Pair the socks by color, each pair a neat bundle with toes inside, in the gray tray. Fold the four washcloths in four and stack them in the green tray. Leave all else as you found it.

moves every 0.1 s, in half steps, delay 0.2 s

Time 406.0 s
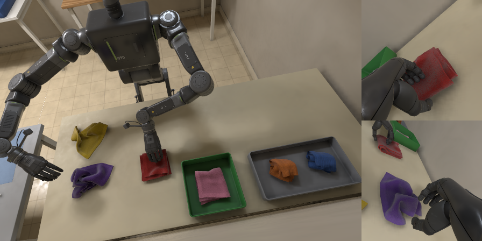C560 R331692303523597489587474459039t515520624i521574625m504574625r488575621l472577609e296643392 L440717326504599483482517597047t515484624i521422625m504422625r488422622l473420609e506646380

L501506498t501489499i500505499m500503499r500506500l500506500
L501502498t500495500i500504500m500505500r500504500l500504500
L501502498t500494500i500503500m500502500r500504500l500503500
L501502498t501484497i499510499m500505500r500504500l500503500
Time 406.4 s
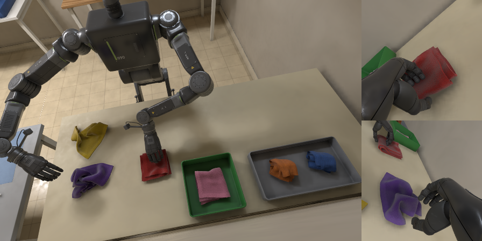C560 R331692303523597489587474459039t515520624i521574625m504574625r488575621l472577609e296643392 L440718326504598483482517597041t515480624i521424625m504424625r487425622l473424609e506647380

L503502497t503472491i499516496m500508498r500504500l500504500
L503502497t503473490i499517496m500509498r500505500l500504500
Lt502481492i500514496m500509498r500505500l500505500
L502502500t501486494i500513497m500508499r500505500l500505500
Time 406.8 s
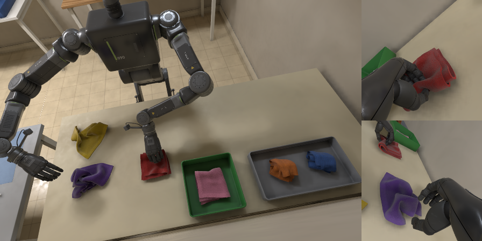C560 R331692303523597489587474459039t515520624i521574625m504574625r488575621l472577609e296643392 L440718325504598483482518597012t517460620i520435623m504431624r487431622l473429609e505647380

L504504499t501485494i500513497m501508499r500504500l500504500
L503504497t501484493i500514496m501508498r500504500l500504500
L503502497t501483493i500514496m500508498r500504500l500503500
L501502498t501482492i500515495m500508498l500503500
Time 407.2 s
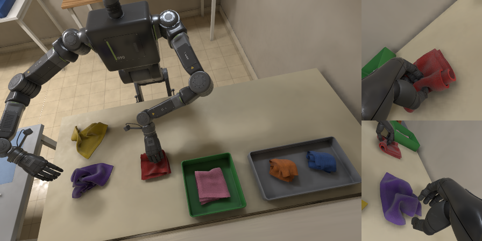C560 R331692303523597489587474459039t515520624i521574625m504574625r488575621l472577609e296643392 L440718324504598483483518597008t517459620i521437624m504435624r488436622l473434609e505647380

L503504497r500503500
L503504497t501481492i499516495m501508498l500502500
L503502497
L503502497t501480491r500502500
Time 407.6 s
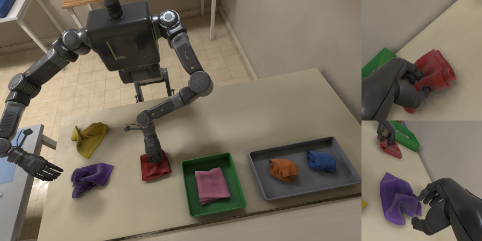C560 R331692303523597489587474459039t515520624i521574625m504574625r488575621l472577609e296643392 L441718323504598483483518597007t518459621i521437624m504437624r487439622l473438609e505647379

L503504495t501479490i499517494m500509497r500503500l500502500
L503502497
L504502499
hold
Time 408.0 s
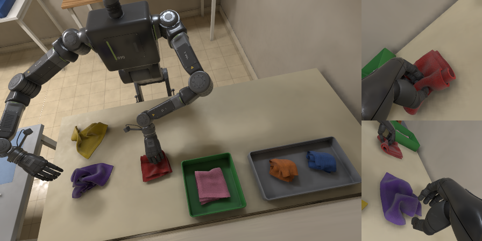C560 R331692303523597489587474459039t515520624i521574625m504574625r488575621l472577609e296643392 L441718322504598483483517597007t518459621i520437625m504438625r487441622l472440609e505647379

L504504501500498500500t501478490
Li500518494
Ll500501500
Lm501509497r500502499
hold
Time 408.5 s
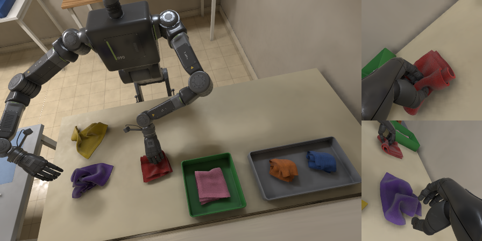C560 R331692303523597489587474459039t515520624i521574625m504574625r488575621l472577609e296643392 L441718322504598483482518597007t518459621i520437625m504438625r487442622l473441609e505647379

Lt501477489
L502502501
L502494500498500500500
L503486497
L504474493496502499500i499519493m500509496l500501500
L504464491494502500500r500502500
L504458491492502500500i500519493m500510496
